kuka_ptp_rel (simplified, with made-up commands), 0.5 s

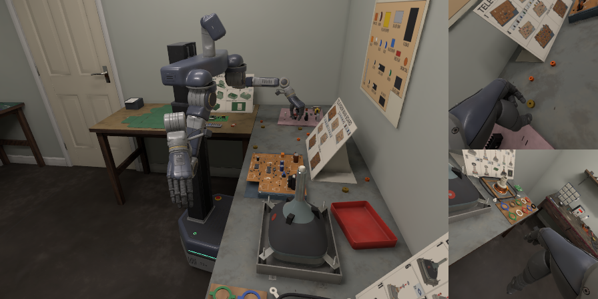R joints 96 37 -19 111 23 -109 -2, 201 -601 919, 0 0 -100, 50 -86 0, 96, tips 15 -12 123, 21 106 124, 4 106 125, -13 107 122, -28 104 102. L joints 102 71 -93 94 94 -58 -40, 400 439 813, 0 -1 -100, -90 44 0, 14, tips 15 -26 125, 15 -67 125, 6 -44 74, -10 -40 66, -21 -39 60. Torso joints 497. Base. Camera 607 -1210 1443, -36 81 -46, 93 37 -6

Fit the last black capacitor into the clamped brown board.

R: PTP_REL {A1 0.02, A2 -0.14, A3 -0.03, A4 -0.01, A5 -0.05, A6 0.13, A7 -0.06}
L: PTP_REL {A1 -1.96, A2 -0.98, A3 5.65, A4 -22.03, A5 7.97, A6 -7.36, A7 -20.21}
L: GRIP(14.2)
